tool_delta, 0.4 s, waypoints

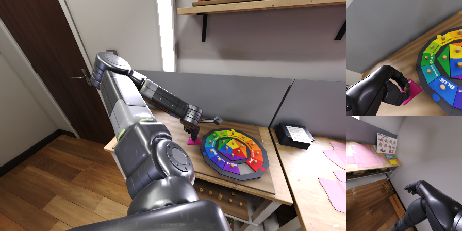R 366 30 -411, 0 100 0, 98 0 19, 96, tips 15 -12 123, 21 106 124, 4 106 125, -13 107 122, -28 104 102. L 83 493 473, 0 100 -7, -14 -7 -99, 6, tips 15 -34 125, 24 -55 125, 7 -55 126, -10 -40 63, -21 -40 57. Base. Head 79 36. Camera 582, -3 59 81, 100 5 0

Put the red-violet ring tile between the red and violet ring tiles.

R500500500500500500500 L639567507496501486497t500497499i500501499m500502499r500500501l500500500 B500500500
